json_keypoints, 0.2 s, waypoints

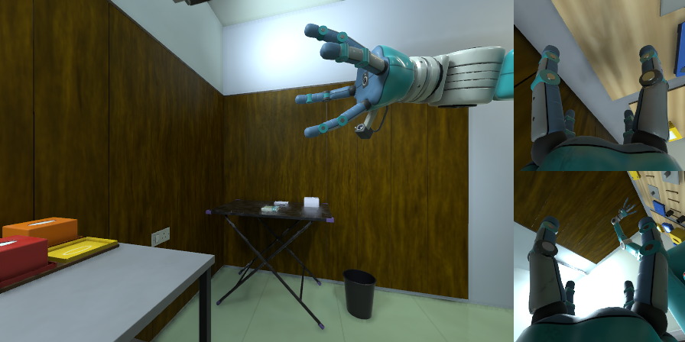R 450 -79 371, 1 100 0, -100 1 -1, 126, tips 0 -73 123, 73 0 124, 0 72 124, -72 0 123. L 250 805 123, 2 0 -100, 1 -100 0, 126, tips 0 73 123, 73 0 124, 0 -73 123, -73 0 124. Base. Head 0 0. Camera 166 0 242, 100 0 0, 0 -100 0
{"right": {"points": [449.2, -199.3, 371.0, 523.1, -79.9, 370.9, 377.0, -78.7, 370.1], "thumb": [0.0, -73.3, 123.0], "index": [72.5, 0.0, 123.6], "middle": [0.0, 72.3, 123.5], "ring": [-72.2, 0.0, 123.5]}, "left": {"points": [248.1, 805.3, 242.8, 251.2, 732.2, 122.9, 249.5, 878.3, 122.8], "thumb": [0.0, 73.3, 123.4], "index": [73.2, 0.0, 123.7], "middle": [0.0, -72.6, 123.5], "ring": [-73.0, 0.0, 123.5]}, "base": [0.0, 0.0, 0.000], "head": [0.001, 0.001]}

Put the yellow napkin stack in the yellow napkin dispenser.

{"right": {"points": [449.7, -199.5, 370.7, 523.7, -80.1, 370.5, 377.6, -78.9, 370.0], "thumb": [0.0, -73.2, 123.0], "index": [72.8, 0.0, 123.9], "middle": [0.0, 72.6, 123.4], "ring": [-72.5, 0.0, 123.8]}, "left": {"points": [248.8, 805.0, 242.8, 251.7, 732.0, 122.9, 250.0, 878.1, 122.8], "thumb": [0.0, 73.2, 123.5], "index": [72.5, 0.0, 123.8], "middle": [0.0, -72.0, 123.8], "ring": [-72.9, 0.0, 123.6]}, "base": [-49.1, -2.7, 0.048]}
